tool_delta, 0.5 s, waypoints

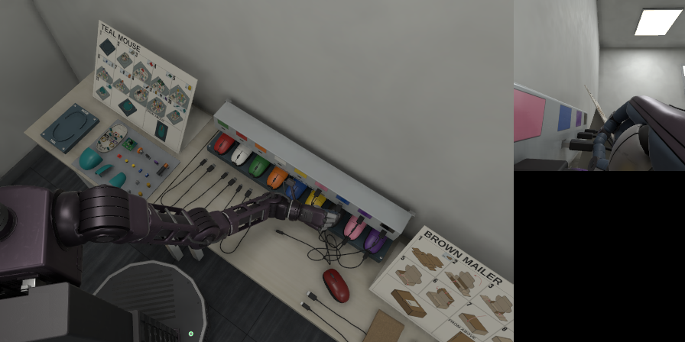R 264 1160 417, 90 41 12, 39 -67 -63, 0, tips 14 36 91, 16 43 92, 5 38 53, -8 35 48, -19 35 43. Base. Camera 1293, 2 90 43, 100 -2 0

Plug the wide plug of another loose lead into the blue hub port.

R508498499503505501500t503509494i502490493m500500499r500501500l500500501 B500500500
